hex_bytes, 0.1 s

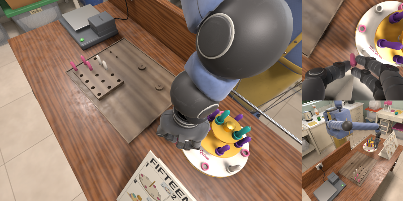R 82 462 129, 5 100 0, 97 -5 -25, 3, tips 0 -14 176, 15 15 178, -15 7 176. Camera 594, 0 86 50, 100 0 0

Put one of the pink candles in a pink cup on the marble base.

774902818803807825FFF800800800800800800800800800
